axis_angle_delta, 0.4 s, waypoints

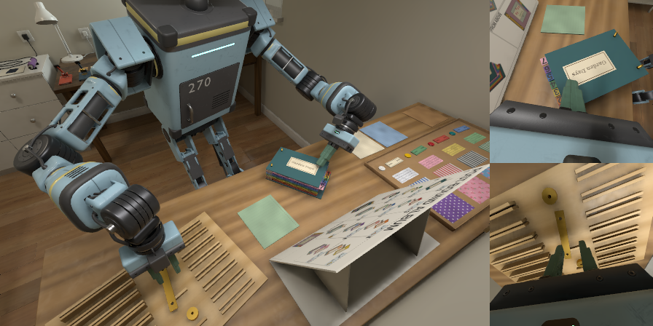R 519 -453 66, 13 -3 -99, 12 99 -1, 30. L 548 99 67, -6 -69 -72, -96 25 -16, 0. Base. Camera 803 -449 600, -55 47 -69, 67 74 -3

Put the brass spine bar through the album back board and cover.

right position: 0.0 -1.7 -1.7; rotation: 0.19 0.71 -0.68 10.2
left position: 0.0 0.0 -0.3; rotation: 0.97 0.23 0.00 0.3
base: 0.0 0.0 0.0
